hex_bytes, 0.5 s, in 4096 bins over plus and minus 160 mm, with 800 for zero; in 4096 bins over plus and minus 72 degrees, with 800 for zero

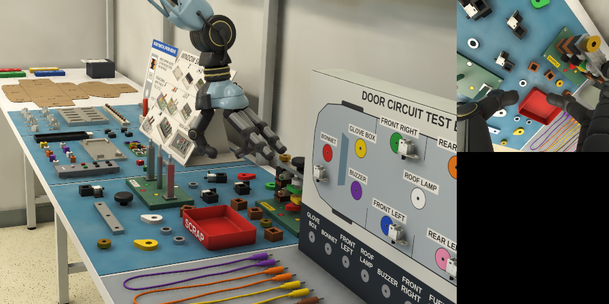R 13 434 1430, 15 98 -9, 85 -17 -49, 48, tips 0 -37 158, 30 125 157, 0 34 160, -30 125 157. Base. Camera 564, 1 28 96, 100 -4 0

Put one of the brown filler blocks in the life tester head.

931858BA37D478EA3FAF4800800800800800800800800800800800800800800800
